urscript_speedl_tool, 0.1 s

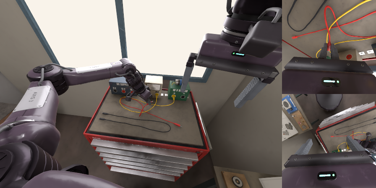R 165 180 192, 0 100 0, -91 0 42, 110. L 49 516 470, 41 91 6, -57 21 80, 11. Base. Camera 587, 0 69 73, 100 0 0

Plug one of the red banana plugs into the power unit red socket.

speedl(in_tool([0.000, 0.003, 0.000, 0.00, 0.00, 0.00]), a=5) # right
rq_move(0) # right
speedl(in_tool([0.054, 0.159, -0.043, -0.14, -0.26, -0.99]), a=5) # left
rq_move(255) # left
set_base([0.000, 0.000, 0.00])
